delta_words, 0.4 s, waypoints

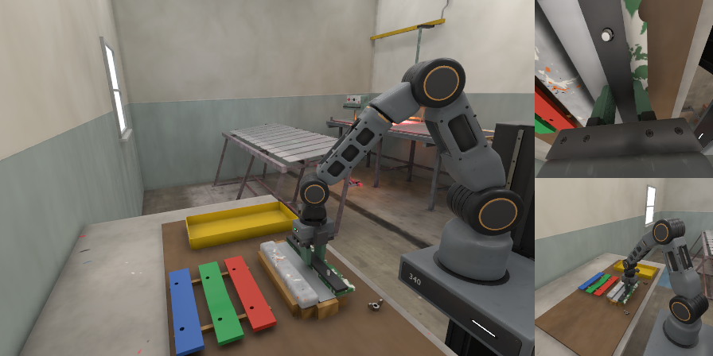R 107 426 657, 0 100 0, 93 0 36, 30. Base. Camera 1404, -1 30 95, 100 3 0

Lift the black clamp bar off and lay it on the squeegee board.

R up 16 tipaway 0 close 6 B500500500
